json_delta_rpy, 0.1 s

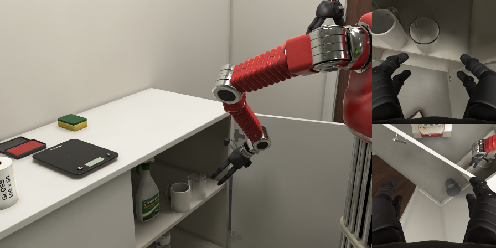R 507 19 639, 0 0 -100, 0 100 0, 126, tips 18 -74 147, 18 74 147, -18 74 147, -18 -74 147. L 522 404 118, 37 52 -77, 81 -58 0, 95, tips 18 56 147, 18 -55 146, -18 -55 146, -18 55 147. Camera -982 765 927, 92 -13 -36, -15 -99 -2

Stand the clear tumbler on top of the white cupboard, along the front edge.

{"left": {"position": {"x": 2.9, "y": 11.0, "z": -10.7}, "rotation": {"roll": 0.9, "pitch": -0.7, "yaw": 2.5}, "grip": 0.76}}
